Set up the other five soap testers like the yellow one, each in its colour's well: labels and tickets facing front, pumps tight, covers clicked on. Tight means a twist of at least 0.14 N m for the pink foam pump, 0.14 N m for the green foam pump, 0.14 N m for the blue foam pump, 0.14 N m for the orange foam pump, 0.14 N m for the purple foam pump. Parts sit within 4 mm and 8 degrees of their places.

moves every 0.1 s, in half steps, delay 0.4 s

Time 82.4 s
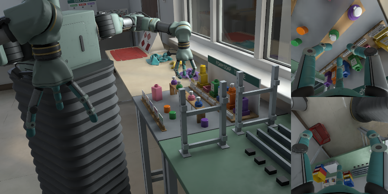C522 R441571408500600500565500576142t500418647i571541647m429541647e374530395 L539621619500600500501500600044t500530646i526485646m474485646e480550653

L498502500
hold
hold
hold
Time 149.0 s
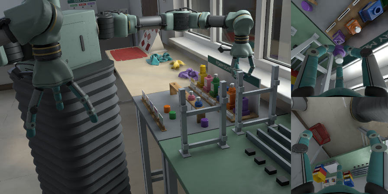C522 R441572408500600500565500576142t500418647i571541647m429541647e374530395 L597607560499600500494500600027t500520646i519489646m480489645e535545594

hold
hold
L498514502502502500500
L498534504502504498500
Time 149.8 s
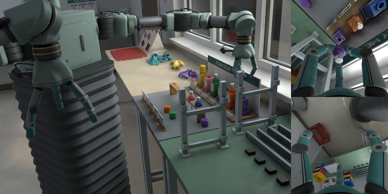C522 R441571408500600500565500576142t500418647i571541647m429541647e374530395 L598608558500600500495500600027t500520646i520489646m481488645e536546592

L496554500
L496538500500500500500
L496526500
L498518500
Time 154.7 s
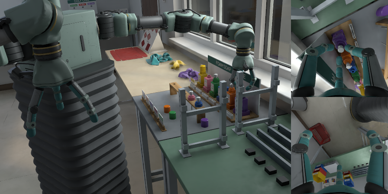C522 R441571408500600500565500576142t500418647i571541647m429541647e374530395 L597617558500600500413500450036t500525646i523487646m477486646e536543593

L496496500500354500500m499500501
L494494503500354500500
L496494500500356498500
L496496500500356500500e505502490
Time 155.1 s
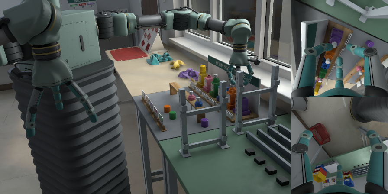C522 R441571408500600500565500576142t500418647i571541647m429541647e374530395 L594616558500600500470500405041t500529646i525486646m475486646e535544595

L498496498500356500500
L498496500500356500500
L498494500500356500500
L496494500500356500500
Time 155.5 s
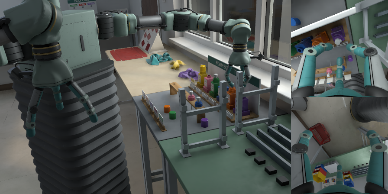C522 R441571408500600500565500576142t500418647i571541647m429541647e374530395 L594616558500600500553500415042t500529646i525486646m474485647e535545595

L498496500500356500500
L506496503502356500500
L514500505500356500500
L518516504500362500500
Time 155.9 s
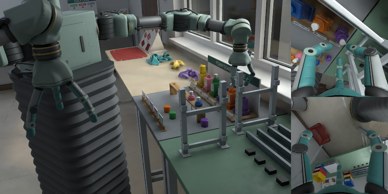C522 R441571408500600500565500576142t500418647i571541647m429541647e374531395 L594615557500600500600500496042t500529646i525486646m474486647e535546595

L518538504500372500500
L512556503500398500500
L504562504500426498500
L498554502500458498500
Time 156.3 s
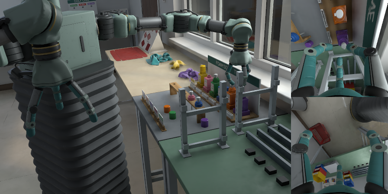C522 R441571408500600500565500576142t500418647i571541647m429541647e374531395 L595615558500600500575500566042t500529646i525486646m474486647e535547594

L496540502
L496520500
hold
hold
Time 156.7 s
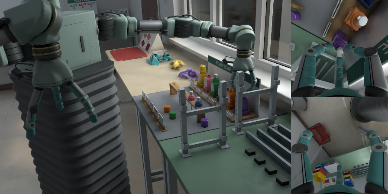C522 R441571408500600500565500576142t500418647i571541647m429541647e374531395 L598624558499600500519500598042t500529646i525486646m474486647e536553589

hold
Lt500496500i496502500m505502500
hold
Lt500496500i496502500m505503500
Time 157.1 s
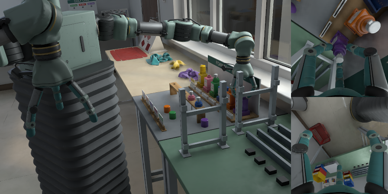C522 R441571408500600500565500576142t500418647i571541647m429541647e374531395 L598630559500600500511500599042t500529646i525486646m474486647e535556589

Lt500496500i496502500m505503500
Lt500496500i496502500m505503500
Lt500501500i496502500m501500499
Lt500496498i494503497m507504496
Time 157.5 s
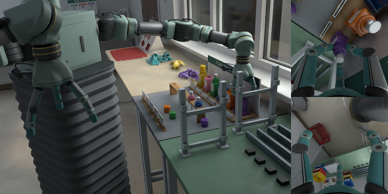C522 R441571408500600500565500576142t500418647i571541647m429541647e374531395 L598630559500600500511500599035t500526646i522487646m478487647e535556589

Lt500487495i485509492m517510491
Lt500480491i478513487m524514486
Lt500485494i482510491m520511490
L494494499502522496500m519511490
L488496497505558492500m518512490
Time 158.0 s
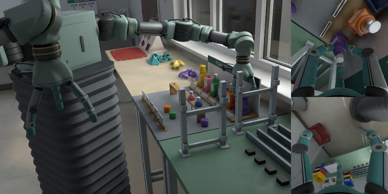C522 R441571408500600500565500576142t500418647i571541647m429541647e374531395 L598629559500600500511500599031t500525647i520488647m480488647e535556589

L484496497507594489500
L488496499507616491500
L492496501506626497500
L496496500506628501500
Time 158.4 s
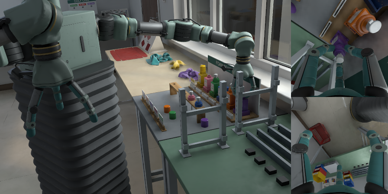C522 R441571408500600500565500576142t500418647i571541647m429541647e374531395 L598630558501600500517500599028t500523646i519489646m481489646e535556590

L498496500508628503500t500483492i481512489m521512488
L498496500508628501500t500481491i478513487m524513486
L496496500508630501500t500479490i476514485m526515484
L496496500506630501500
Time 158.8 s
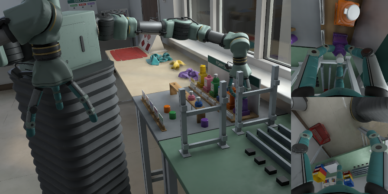C522 R441571408500600500565500576142t500418647i571541647m429541647e374531395 L597630558506600502575494566028t500523646i519489646m481490646e534554593

L496496500508630501500t500481491i478513487m523514487
L496496500508628501500t500479490i476514485m525515485
L496496500508628501500
L498496500508628501500
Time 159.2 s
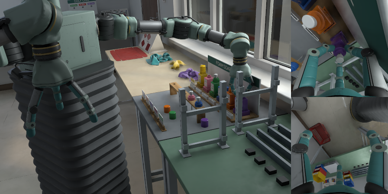C522 R441571408500600500565500576142t500418647i571541647m429541647e374531395 L597630558506600502600494504028t500523646i519489646m481489646e535553593

L498496500508630501500
L496496500508630501500
L496496500508630503500
L496496500508628503500
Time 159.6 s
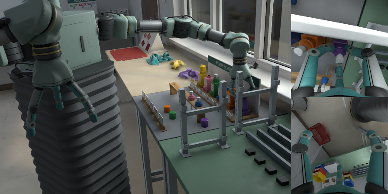C522 R441571408500600500565500576142t500418647i571541647m429541647e374531395 L597630558506600502574497433028t500522646i519489646m481489646e535552593

L498496498508628503500
L496496500506628501500
L496496500506630501500
L496496500506630501500
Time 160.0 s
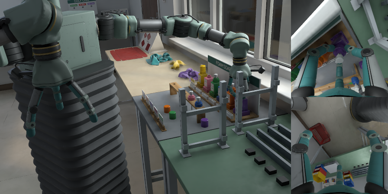C522 R441571408500600500565500576142t500418647i571541647m429541647e374531395 L597630558506600502506501400028t500522646i519489646m481489646e535551593

L500498500505626506500
L506498501503616510500
L508498503501590512500
L506498501499554508500
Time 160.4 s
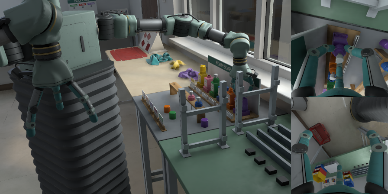C522 R441571408500600500565500576142t500418647i571541647m429541647e374531395 L597630558506600502435505424028t500522646i519489646m481489646e535550593

Lt500482491i479513487m522514487
L496496500t500486493i483510491m518512491
hold
Lm518511491
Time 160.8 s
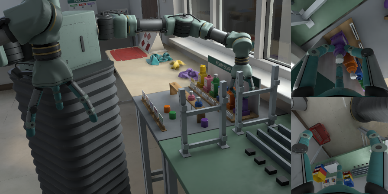C522 R441571408500600500565500576142t500418647i571541647m429541647e374531395 L598630558502600500401502484028t500522646i519489646m481489646e536550589

Lt500492497i491505496m509506496
L496494500t500500501i500501500m501500500
L496476500500490500500t500501500i501499500m499499500
L496446500500474500500t500502500i502499500m498499500
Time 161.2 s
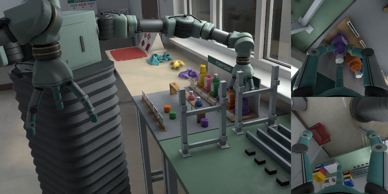C522 R441571408500600500565500576142t500418647i571541647m429541647e374531395 L598630559500600500400500494028t500523646i519489646m481489646e536551587

L494420501500446500500t500503499i502498499m497499499
L486410497500416500500t500504500i504498500m496498500
L476430496500388500500
L471462494500372500500m497498500
L474490496500364500500t500501500i502499500
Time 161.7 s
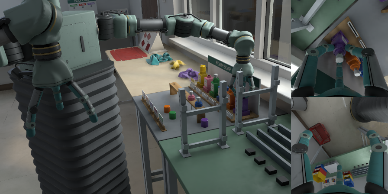C522 R441571408500600500565500576142t500418647i571541647m429541647e374531395 L599628559500600500401500488033t500525647i521488646m479488647e536549588

L484500497500360500500
L492500499500360500500
L496498500500360500500
L498496500500360500500
